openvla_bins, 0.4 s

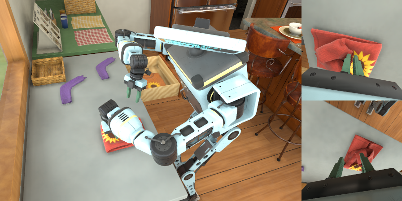R -94 -14 1209, -17 84 52, 83 40 -38, 48. L -163 176 1147, 9 65 75, -94 30 -15, 9. Base. Camera 1741, 5 -75 -65

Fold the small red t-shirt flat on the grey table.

130 127 131 126 130 130 112 128 126 128 129 128 128 52 128 128 128
